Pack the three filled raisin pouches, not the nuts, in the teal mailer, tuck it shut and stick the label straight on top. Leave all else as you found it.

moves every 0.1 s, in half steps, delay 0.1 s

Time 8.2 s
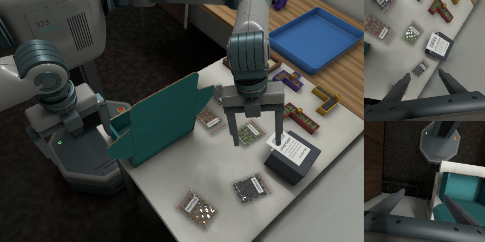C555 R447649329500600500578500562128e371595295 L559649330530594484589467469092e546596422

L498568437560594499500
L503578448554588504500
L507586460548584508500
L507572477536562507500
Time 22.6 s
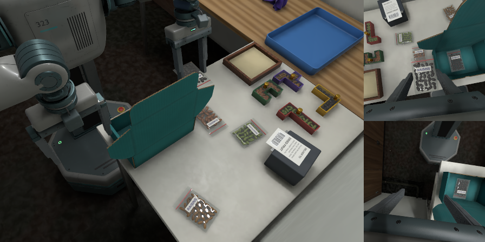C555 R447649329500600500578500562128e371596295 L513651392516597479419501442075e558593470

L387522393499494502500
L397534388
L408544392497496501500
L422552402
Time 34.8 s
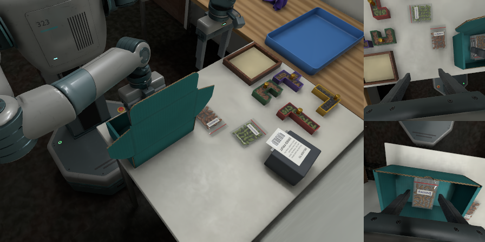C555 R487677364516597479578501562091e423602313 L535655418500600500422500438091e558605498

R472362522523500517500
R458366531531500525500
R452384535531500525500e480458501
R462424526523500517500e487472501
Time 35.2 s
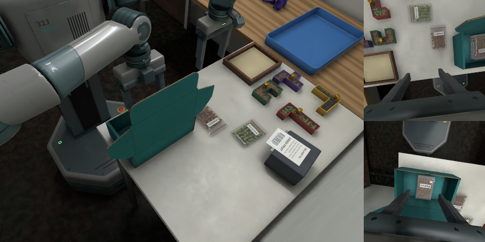C555 R483654368506600492578500562091e419592313 L535655418500600500422500438091e558605498

R477462515
hold
hold
hold
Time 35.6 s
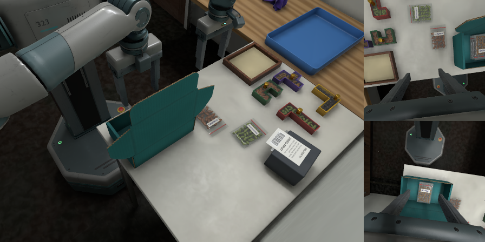C555 R479647371500600500578500562091e417590313 L535655418500600500422500438091e558605498

hold
hold
R497500501
hold
R498500499
R498500499
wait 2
B499500500
B493498500
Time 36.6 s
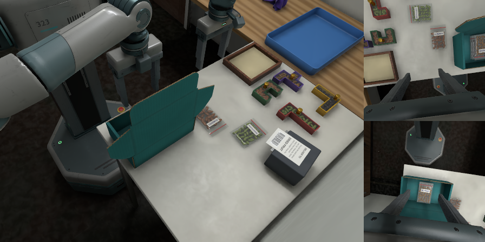C555 R480648371500600500578500562091e417590313 L535655418500600500422500438091e558605498

B482494500
B468489500
B456486501
B447483501
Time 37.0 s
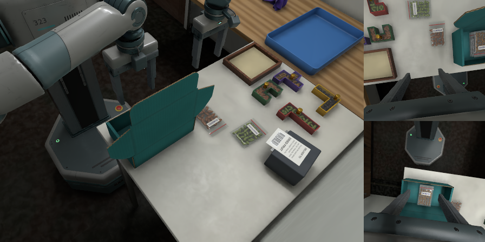C555 R472648375500600500578500562091e407590320 L527656423499600500422500438091e548605505

B441481501
B439480500
B440480501
B444481501
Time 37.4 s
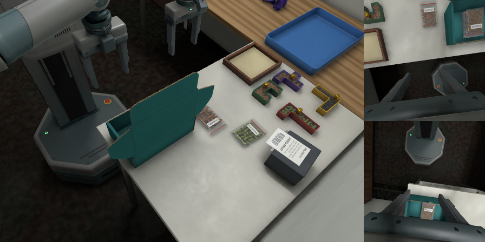C555 R450648390500600500578500562091e386590335 L505655438500600500422500437091e526605519

B451484501
B461487500
B473491500
B486496500
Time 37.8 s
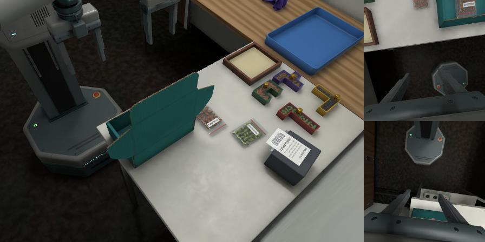C555 R433648402501600499578500562091e371590344 L488655449500600500422500437091e511605529

hold
hold
hold
hold
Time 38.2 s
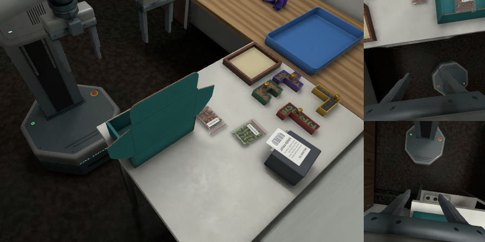C555 R433648402500600500578500562091e371590345 L488656450500600500422500437091e510605530

R490494503500500500500
R495496502
hold
hold
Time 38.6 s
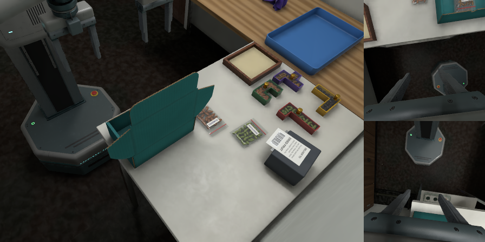C555 R432648403500600500578500562091e370590345 L487655450500600500422500437091e510605530

hold
hold
R507488466501514496469 L494474466500498500469
R519476428505528493500 L493452429501494498500
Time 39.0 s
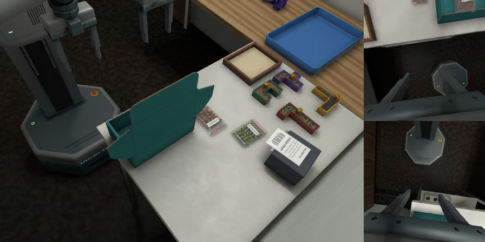C555 R432648403500600500578500562090e370590345 L487655450500600500422500437091e510605529

R530466389510546491500 L494428393501474496500
R532462371512556490500 L498420377504450495500
R535458368514566490500 L515416377503426493500e488426369
R536454372514572490500 L536420383502412490500e479426381
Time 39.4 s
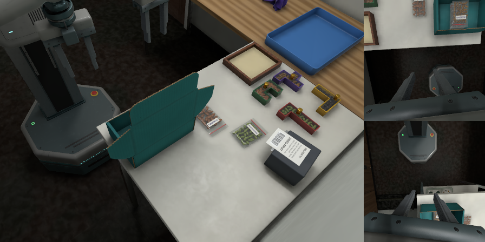C555 R438643384505600505592493539060e361591339 L487644433501600502435502424060e511594507

R535450374519578490500 L568430395501402485500e470420401
R534450372521580491500 L594444405501396485500e466428410
R533452369523582491500 L610458407500394483500e466444410
R535456368524582494500 L613466402498394482500e465462395
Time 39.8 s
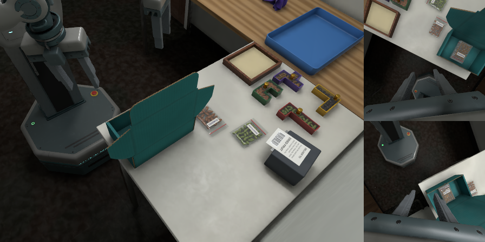C555 R444634362514598512599487493060e354591336 L499633414505600506487507401060e505581491

R540466368526580495500 L604474390497400480500e459474371
R544478369527574495500 L591478380495408481500e452484357
R545496378527566497500 L574484380496428483500e443494352
R545510387524558499500 L563488385495446485500e439506352
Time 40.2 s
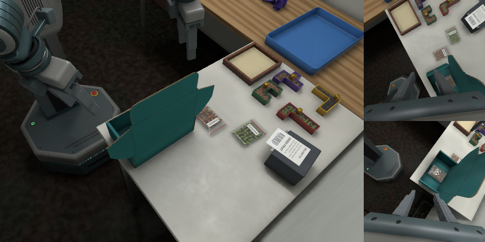C555 R451629339523595520585490448060e356592336 L516628395510599510544504410060e497578469

R545520406519548501500 L553494396498464489500e431518356
R540530428513536501500 L544502412
R536536445511528500500 L537508424
R526530465506520500500 L526510448
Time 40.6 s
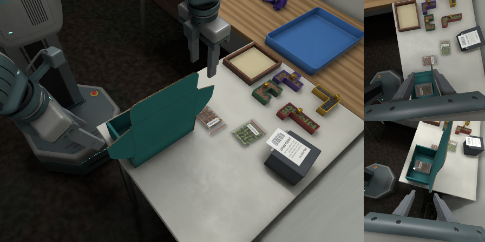C555 R458633323529593524567498426060e365595340 L525627377513599512562501422060e486581445

R513518482
L505502493
R499498504
hold
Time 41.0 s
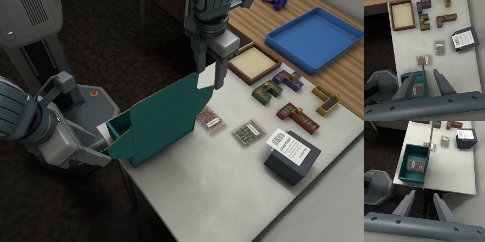C555 R461636319530592525562501421060e367596341 L528628372513598512562501422060e482583439

L497500503498500499500
L497502503
R500508506501500498462 L498510506500500500462
R507534520 L501538513
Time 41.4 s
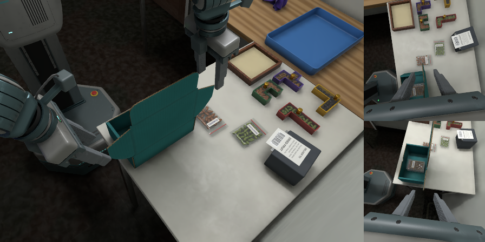C555 R461636319530592524562500421060e367597341 L528629372514598511562500422060e483583440

R513562528 L504566519
R519576529 L505582519
R520566525 L507572515e530530527
R511540515 L503544510
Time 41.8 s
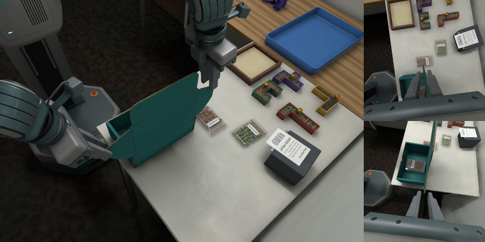C555 R464646323531592524562500421022e366603338 L529639374514598511562500422022e490588446

hold
L495500502
hold
hold
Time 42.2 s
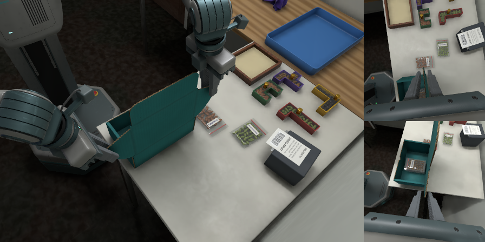C555 R465650324531592524562500421022e366604338 L529643375514598511562500422022e491588447

hold
hold
R499496504 L497498503
hold
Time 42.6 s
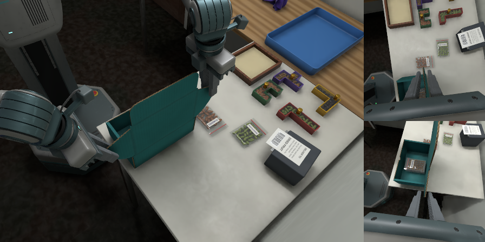C555 R465650324531592525562500421022e366604338 L529643375514598511562500422022e491588447

L498498506
L499498504
hold
hold
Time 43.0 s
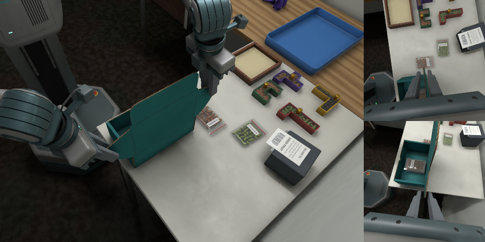C555 R466650324531592525562500421022e366604338 L530643375514598511562500422022e491588447

R497498503500500500478 L497498503498500499478
hold
hold
L497498501500500500500
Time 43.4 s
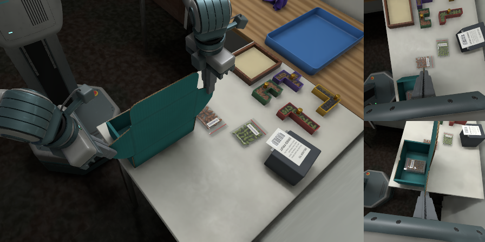C555 R466650325531592524562500421002e366604338 L529644375514598511562500422002e491588448

hold
R493498508500514500500 L493498506500486500500
R487498517500534500500 L487498512500468500500
R483498528500556500500 L480498518500446500500
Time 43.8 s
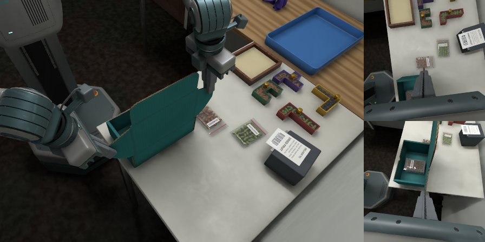C555 R465650325533592522556500417002e363604336 L529644375513598512567500426002e491588448

R479498537500570500500e435476473 L473498520500430500500
R483498545499578502500 L469498520500420500500
R488498549501584503500 L465498519500416500500
R495498552501586503500 L463498514500412500500e490500486
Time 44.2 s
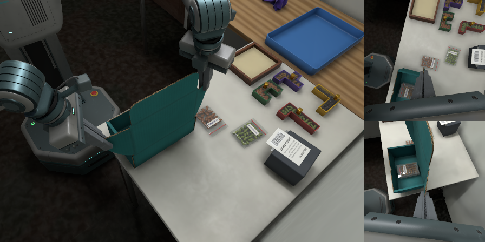C555 R462650332539592506515500401002e351599332 L525644378507598516592499461002e491588448

R500498551501588503500 L460498510500412500500
R506500552500588500500 L460498504498412499500
R510500551498588499500 L459498501496412499500
R517502550497586497500 L460500500494414498500
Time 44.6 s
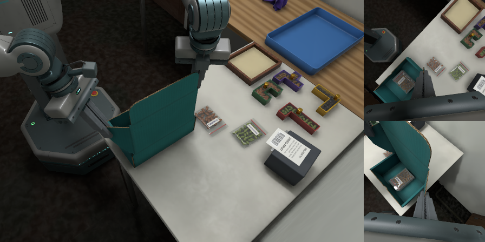C555 R463650340537591485463500407002e354589336 L518644379499599517599499513002e491587449

R520504548496582494500 L460502498491414496500e513494527
R520508544492574488500 L462506498485424494500e522488549
R515512540487564484500 L463508503478434491500e532482568
R508518535481546478500 L466514511471452487500
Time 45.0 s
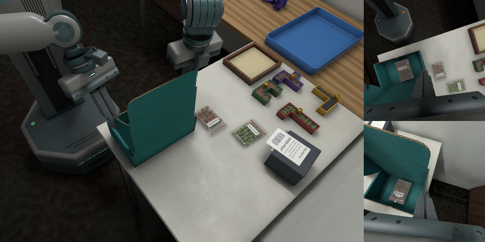C555 R466651347532588464426499433002e364582345 L512645379496600508583499556002e495585457

R499524530476530474500 L469520520467468481500
R491530524468514471500 L471526525462486475500
R483536521461504468500 L471532530460496470500
R481542516458496469500e526516510 L475538531460504465500
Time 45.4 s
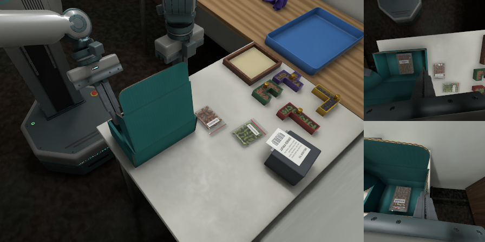C555 R466656352540573445418502443002e368581348 L508649383511598486575501566002e503583477

R480544514456492470500 L478540530460510463500
R483538511460490476500 L482536525467512468500e518512575
R485532505466490483500 L486530520474512473500e512514552
R490520503478494490500 L491518512486508482500
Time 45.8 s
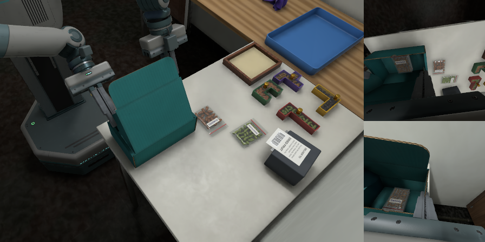C555 R463663354554550432422500438002e374585350 L505656387528589464579500562002e507585493

L493508506493504491500
L495502502
hold
hold
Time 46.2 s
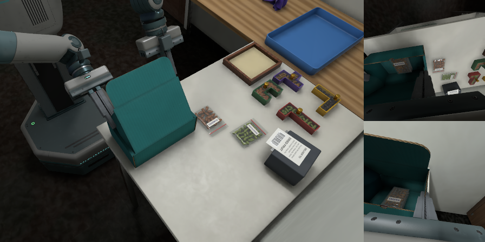C555 R462664354555545430422498437002e375587350 L505657388531586461580498560002e507586495

L496498500500500500540
L496498500500500500540
R498500499 L497496501500500500540
L497496501500500500540
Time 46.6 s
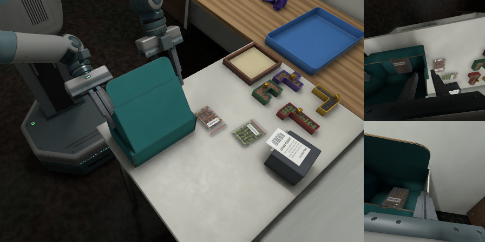C555 R462664354556545430422498437002e375587350 L504657388531586460580499560054e507586495

L497496501500500500535
hold
hold
L490476509503502499500
L478446524
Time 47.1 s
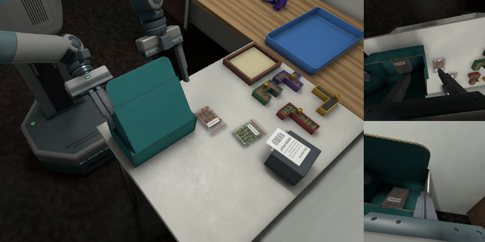C555 R462664354556545430422498437002e375587350 L504657388531586461580499560089e507585495

L466410534511520494500
L457390539522542487500
L454380525533568481500e471436502
L454378504541584477500e466434476
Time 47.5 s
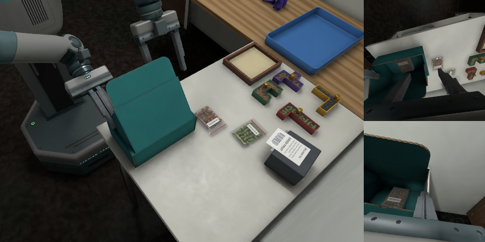C555 R462664354556545430422498437002e375587350 L499643394530588463588491547089e504577500

L459386472543594478500e463440441
L465400446544598480500e461452410
L473420419541600482500e461468384
L478440400539602483500e458482364
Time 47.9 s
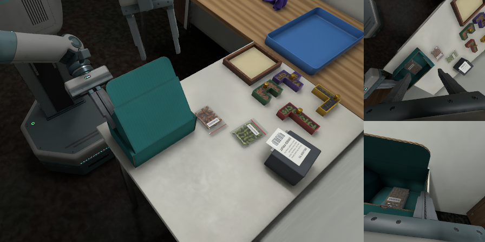C555 R462664354555545430422498437002e376587350 L493624389522593471596474491089e498568487

L488474386535600486500e459504356
L497508383530594488500
L496536415524572492500
L487552461516548498500
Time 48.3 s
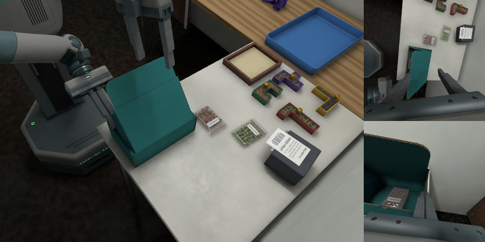C555 R462664354556545430422498437002e376587350 L491620370515597481572476435089e491570464

L477554504512524502500
L474556529512510507500
L475558531515504512500e510526491
L480564524518500513500
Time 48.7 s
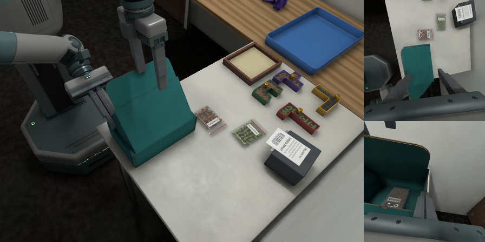C555 R463664354556545430422498437002e376587350 L488629369510599487561483423088e493575462

L487568517518500513500
L493572508518500513500
R498498499502500501500 L500570500518500513500
L505566491517500513500
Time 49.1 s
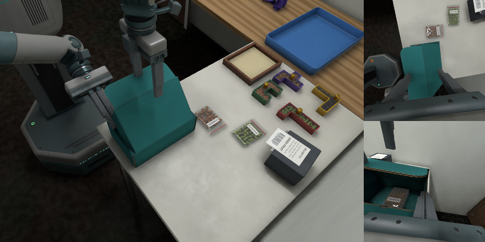C555 R462664354556545430422498437002e376587350 L486640372501600499562498421089e493581457

L511562487517500513500
L515558482517500513500
L519554477520498514500
L523552473525498518500
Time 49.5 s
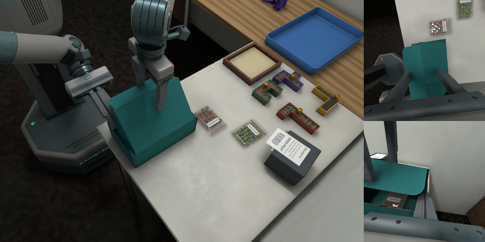C555 R463664353555545430422498437002e376587350 L487650370492599510561513422089e491590447

L517540477521498517500
L509524486514500509500
hold
hold
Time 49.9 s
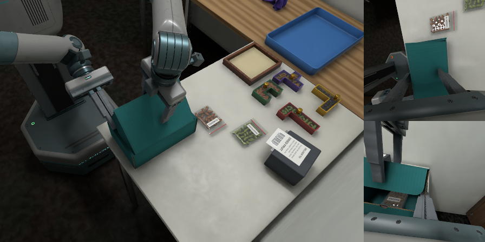C555 R463664353555545430422498438002e376587350 L490656366483596521559527424089e485596436

hold
R497498503503498499522
hold
R497498503 L500504500
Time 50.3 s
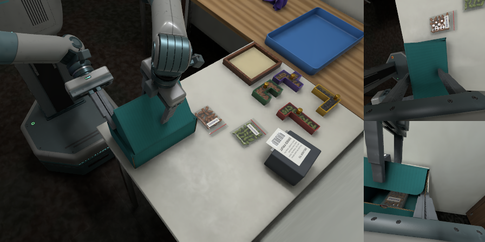C555 R462664353555545430422498437024e375587350 L490656367483596522559527424089e485596436

R499498502500498500500 Le494500493
hold
R487494517
R468484539
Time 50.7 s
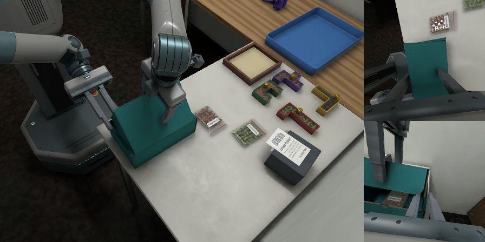C555 R462664354556545430423498437024e375587350 L490656367483596522559527424089e485596436

R446476546e493478506
R430472531e477470498
R430462503504496500500
R441450480513490499500
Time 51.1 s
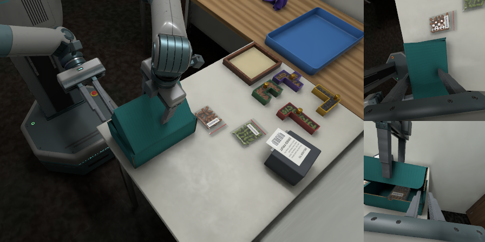C555 R454661360556545431423498436024e372582350 L490656366483596522559527424089e484596436

R468442471522484498500 L499508504495498496500
R496446477527480497500e378472449 L495516507487498489500
R518450487529476496500e392482459 L494524510479498483500
R529452496531474497500 L493528512474498479500
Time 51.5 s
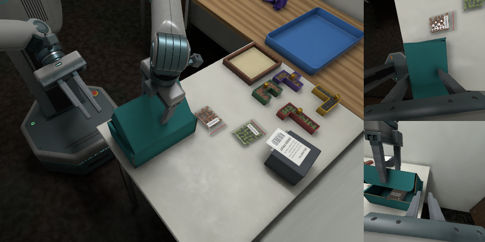C555 R449652356563552442429508430024e352576341 L490658367487598518560522423089e489594442

R550460498539470498500 L493530512470500478500
R578474504550462498500e436524467 L493532512469500475500
R594494512553460497500e470538473 L494532510470500478500
R592516522549464495500e503546480 L495528509474498479500
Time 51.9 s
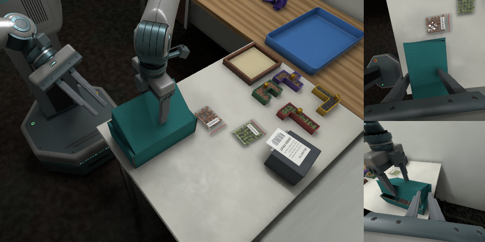C555 R458646356571563469443526422024e340578336 L488662368501600500561499421089e497591455

R566534529534474496500e521548484 L495520507482498487500
R530544529e520546486 L498512506
R504540523e512536490 L499506504496500499500
hold
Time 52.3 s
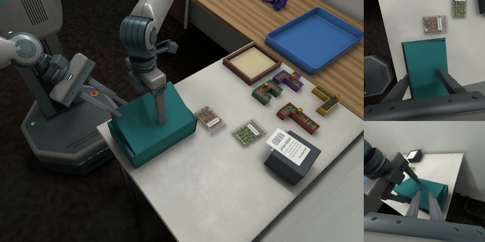C555 R469652360575565492455542421024e342585334 L488665369509599489561486422089e499590460

hold
hold
hold
L499498502502500501539
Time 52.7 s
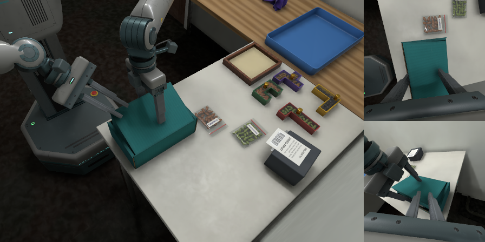C555 R468653360576565492455542421024e342586334 L488666369509599489561486422089e499590460

hold
hold
hold
R497504503 L499488502
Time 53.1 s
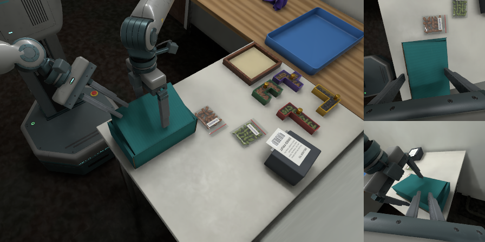C555 R468653361576565492455542421024e342586334 L488666369509599490561486422128e499590460

R496514505 L498452506e492476503
R493528508 L507416509498498499500e491460512
R492540510 L540396513494498493500e496456528
R493544508 L584404515488496487500e507468543
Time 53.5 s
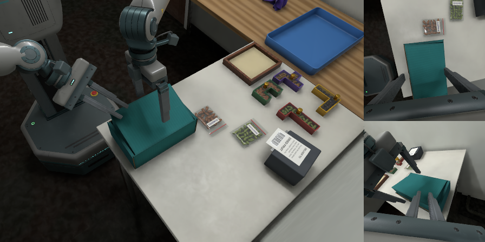C555 R467657362576565492455542421024e343589333 L490655370510599488561485422128e498585462

R495546507 L624432511480496480500e517486556
R497542503 L649462503472494472500e525502563
R497536503 L660490495467492468500e530520563
R497526501 L663508489462492464500e533534560
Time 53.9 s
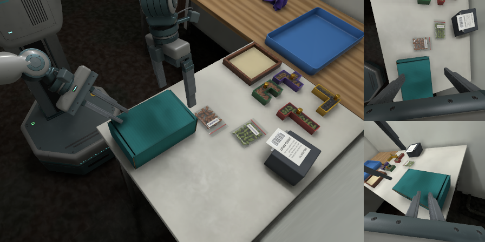C555 R467664362576565492455542421024e344595331 L513646371524594475560466428128e502583473

R497516501 L660522484461492462500e533546553
R498500499 L658528483459492461500e533556547
R494464498502500507500 L655532480457492460500e531564542
R486432492501500513500 L650532482459492463500e528566534
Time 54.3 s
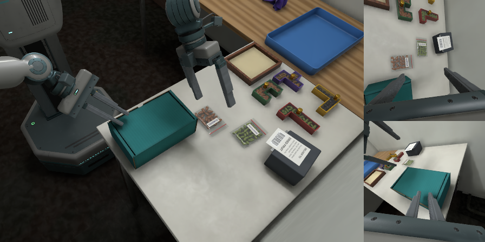C555 R467665362575566492455542421024e344595331 L541651368545579457553438442128e507592483

R472418479501500524500e485390535 L629530483465494469500
R455430468502500533500e479414528 L608524486471496474500
R444442455504500540500e480454514 L592524484476498478500
R437450435506500552500e496488505 L590530477478498479500
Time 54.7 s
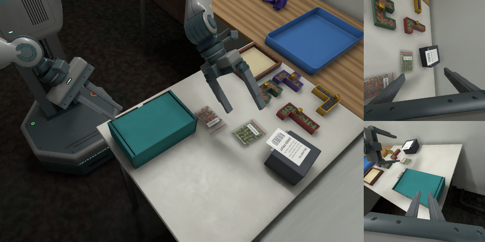C555 R461653357563577492448535422024e340579336 L562656366557561446543421456128e511601486

R431456416509500566500e522496509 L591534469477498481500
R436458405509500572500e557496520 L570530473483498487500
R445460402509498572500e586494533
R454460403507498565500
